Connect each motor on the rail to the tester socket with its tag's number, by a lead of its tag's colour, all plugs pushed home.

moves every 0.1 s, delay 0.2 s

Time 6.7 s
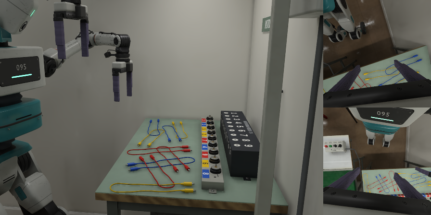C513 R425520511500600500530500595128e368466465 L455574601500600500530500595128e401505654

hold
R500497500 L500497500
R500491500e500491500 L500491500e500491500
R500483500e500482500 L500483500e500482500
R500477500e500478500 L500477500e500478500
R500475500e500479501 L500475500e500478500
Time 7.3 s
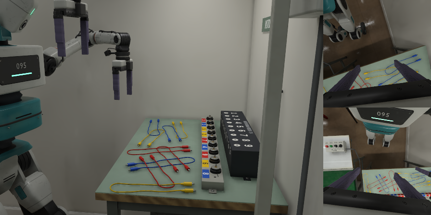C513 R425515511500600500530500595128e368463465 L455569601500600500530500595128e401501654

R500476500e500480501 L500476500e500478500
R500479500e500480500 L500479500e500479500
R500482500e500480500 L500481500e500480500
R500486500e500480499 L500486500e501482500
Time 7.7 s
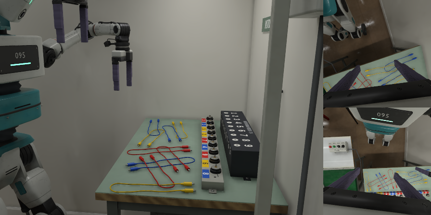C513 R425506511500600500530500595128e368456465 L455560601500600500530500595128e401493654

R500493500e500487498 L500494500e501489501
hold
hold
L500499500
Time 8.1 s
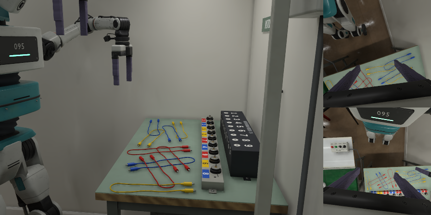C513 R425501511500600500530500595128e368448465 L455555601500600500530500595128e401486654

hold
hold
B506500503
B517500508
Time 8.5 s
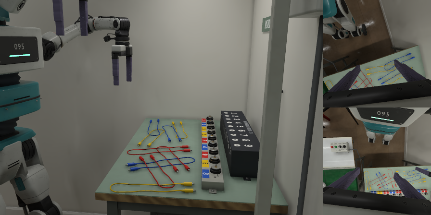C513 R425501511500600500530500595128e368448465 L455555601500600500530500595128e401486654

B531500514
B543501519
B552501523
R501500501 B557501526
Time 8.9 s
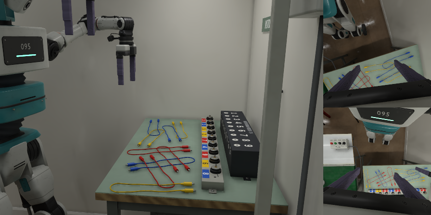C513 R438501511500600500526500596128e382448463 L464555602501600500526500596128e408486653

B561502528
L500500501 B561502528
B558502527
B553501525
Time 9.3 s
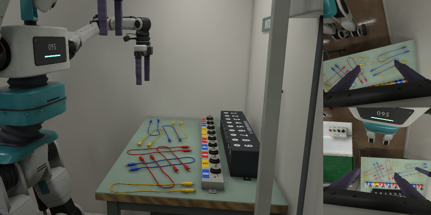C513 R466501513500600500518500598128e414448460 L484555606500600500518500598128e423486652

B545501521
R499500500 B534500516
L499499499 B522500510
hold
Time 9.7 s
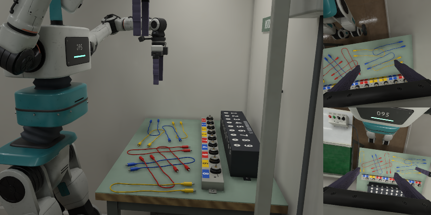C513 R487501516500600500512500599128e439448460 L499555610500600500512500599128e435486652

hold
hold
hold
hold
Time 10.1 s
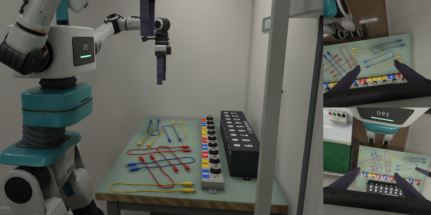C513 R488501516500600500511500599128e441448460 L499555610500600500511500599128e437486651

hold
hold
R500500506503502500500 L498505504500500497500
R502501513507504500500 L498512508499499494500
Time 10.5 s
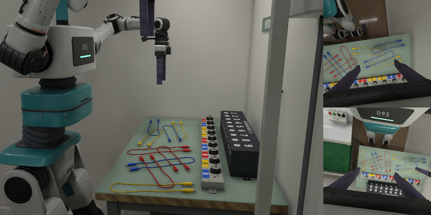C513 R489501516500600500511500599128e441448460 L500555610500600500511500599128e437486651

R502501524513508501500 L501522505498501490500
R503499534519512502500 L505528496497504485500
R504494541524516505500e504504488 L511525480497508483500
R505489544527518507500e504504486 L515517467497510483500
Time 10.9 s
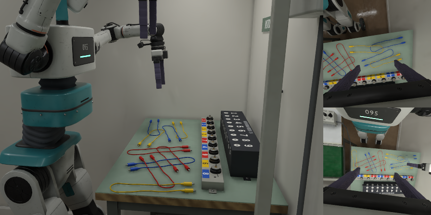C513 R490501527500598519523482596128e443449457 L500563612516599497513501599128e430505658

R506484541527520509500 L514508465497510485500
R506479538527520511500 L512502469497508488500
R508474535527520513500 L509499478498505492500
R510470530526521515500 L505498486499503495500
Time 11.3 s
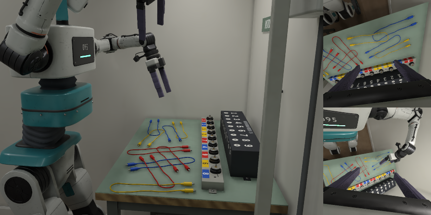C513 R492494545498583556553453571128e445451450 L506568598537592489527500596128e429509659

R513468523526521518500e502506484
R515466518526520519500 L501500498
R518465512525520520500 L501500500500501500500
R521465505525520522500 L500500500
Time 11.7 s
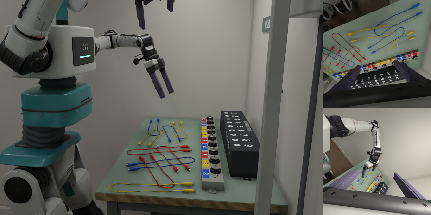C513 R497480556503555584583452529128e447454443 L508568594541591487530500595128e430506658

R525466499524520524500
R527468493524519525500
R529471487524518525500
R532475481524518526500
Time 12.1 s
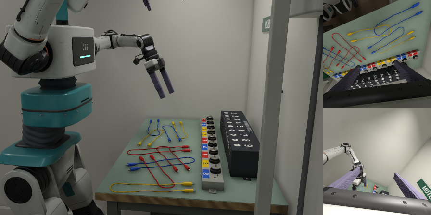C513 R508465556516524596598483488128e448459435 L508568594540591487531500595128e430506658

R535480476524518528500e500511481
R536486471524518529500e500512481
R536493465524517529500e500515480
R536499461524517529500
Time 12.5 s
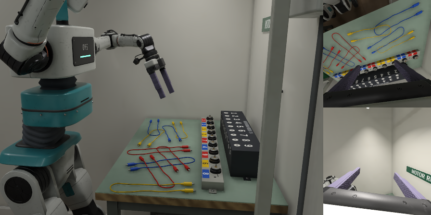C513 R523456546538501592587534464128e448464427 L508568594540591487531500595128e430506658

R536506458524517530500
R534512456524517530500
R531521453524517530500
R528528451524517530500
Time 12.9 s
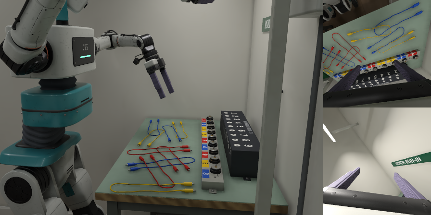C513 R537458530560493580555576466128e448469420 L508568594540591487531500595128e430506658

R523535450523517530500
R518541450522516530500
R512548451522517530500
R507553452522518531500
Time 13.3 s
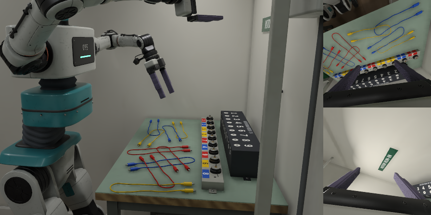C513 R549474505582503558500600495128e448483409 L508568594540591487531500595128e430506658

R499557454521518530500
R492561456520518530500e486513485
R484563458519518530500e484510486
R477564461518519530500e484509487
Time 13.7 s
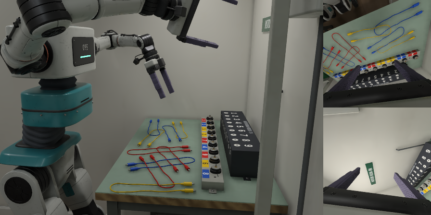C513 R550496487588524541463589527128e444490403 L508568594540591487531500595128e430506658

R469565464517519530500
R462564467515519530500
R454563470514520530500
R448560473512520530500
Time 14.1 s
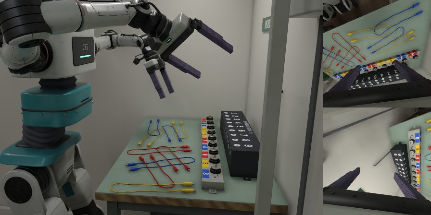C513 R536528468577558526442548566128e435497395 L508568594540591487531500595128e430506658

R446553477510518528500e481507491
R447546481508517526500e481506491
R453535486506514521500e485506494
R461526490504510517500e489506496
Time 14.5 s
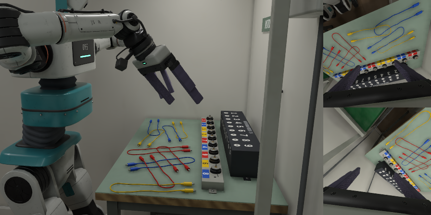C513 R513552457554582518452512587128e426501390 L508568594540591487531500595128e430506658

R473516493502507511500e493504498
R484510496501504507500e496501499
R493504499
hold
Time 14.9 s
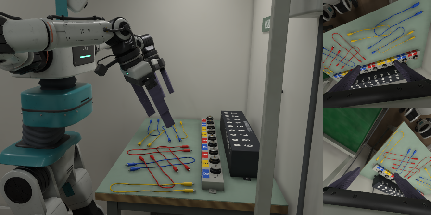C513 R500560454541590516461501592128e422504388 L508568594540591487531500595128e430506658

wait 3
R500500500
L500501501
L499503503501502500500
L499506506502504500500
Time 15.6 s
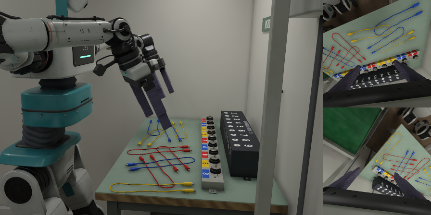C513 R499560454539591516461500592128e421503388 L508568594540591487531500595128e430507658

L499508507503505500500
L498510507504507500500
L497513506505509500500
Re500500499 L497515504506511500500e499518500
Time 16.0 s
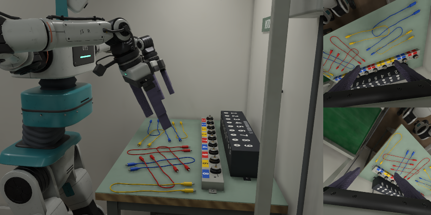C513 R499560454539591516461500592128e421503388 L507571596540591488537496593128e429514659

L497517500507514500500e503524498
L498518494507517500500e507529496
L497520489507519500500e508533494
L498519483508522500500e514533491
